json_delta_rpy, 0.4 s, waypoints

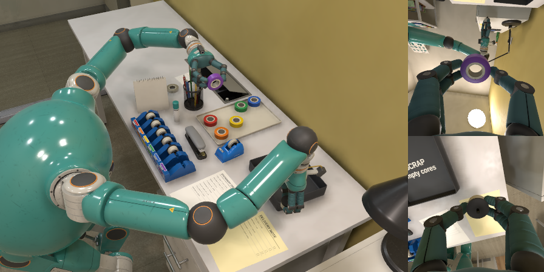R 637 -309 124, 0 1 -100, -9 -100 -1, 25, tips 0 -20 144, 12 22 146, -12 22 146. L 528 80 297, 12 -99 -12, 99 12 -3, 46, tips 0 32 145, 12 -31 147, -12 -31 147. Base. Camera 240 -892 985, 19 71 -68, 97 -26 0

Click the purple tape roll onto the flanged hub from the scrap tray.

{"right": {"position": {"x": 0.2, "y": -0.3, "z": -0.2}, "grip": 0.08, "thumb": {"thumb_x": 0.0, "thumb_y": 41.0, "thumb_z": -25.1}, "index": {"index_x": 0.0, "index_y": -36.9, "index_z": -19.0}, "middle": {"middle_x": 0.0, "middle_y": -37.9, "middle_z": -20.0}}, "left": {"position": {"x": 0.2, "y": -0.4, "z": 0.0}, "grip": 0.25, "thumb": {"thumb_x": 0.0, "thumb_y": -16.0, "thumb_z": -3.9}, "index": {"index_x": 0.0, "index_y": 12.8, "index_z": -2.9}, "middle": {"middle_x": 0.0, "middle_y": 13.9, "middle_z": -3.0}}, "base": {"forward": 0.0, "left": 0.8, "turn_left": 0.7}}
